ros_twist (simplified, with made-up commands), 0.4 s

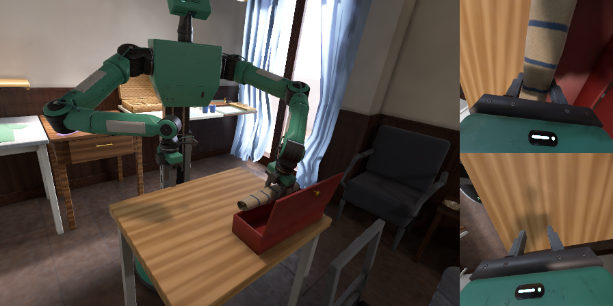R 515 -168 145, 0 0 -100, 97 25 0, 45. L 650 207 105, -25 -6 -97, 94 24 -25, 52. Base. Camera 1326 -336 605, -83 42 -38, 41 91 9

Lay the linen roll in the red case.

right_twist: {linear: {x: -0.001, y: 0.000, z: 0.000}, angular: {x: 0.00, y: 0.00, z: 0.00}}
right_gripper: {position: 0.045}
left_twist: {linear: {x: 0.103, y: 0.027, z: -0.032}, angular: {x: -0.01, y: 0.05, z: 0.00}}
left_gripper: {position: 0.045}
cmd_vel: {linear: {x: 0.000, y: 0.000}, angular: {z: 0.000}}
